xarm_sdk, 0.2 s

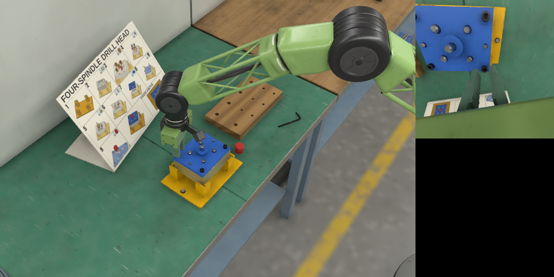R 1028 259 126, 0 1 -100, -5 100 0, 19. Base. Camera 586 1025 1202, 27 -60 -75, -91 -42 0
arm.set_servo_cartesian([1028.2, 259.3, 126.5, 179.7, 0.0, -177.0])
arm.set_gripper_position(159)
base.move(0.0, 0.0, 0.0)

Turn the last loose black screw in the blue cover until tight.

arm.set_servo_cartesian([1028.4, 259.1, 122.7, 179.7, 0.0, -177.3])
base.move(0.1, 0.2, 0.0)
